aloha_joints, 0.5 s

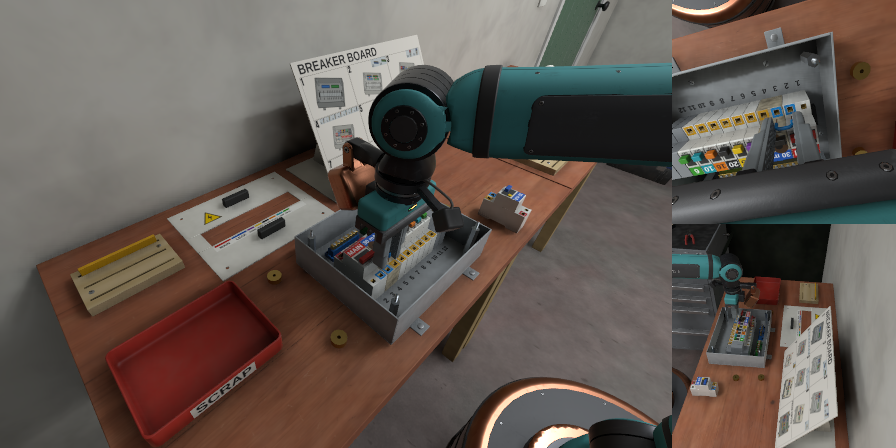R joints -1 -9 110 0 79 22, 562 11 89, 0 0 -100, 35 94 0, 21. Base. Camera 488 373 460, 31 -69 -66, -90 -43 3
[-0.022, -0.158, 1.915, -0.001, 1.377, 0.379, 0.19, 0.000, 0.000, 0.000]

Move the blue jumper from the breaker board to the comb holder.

[-0.022, -0.159, 1.898, -0.001, 1.398, 0.379, 0.14, 0.000, 0.000, 0.000]
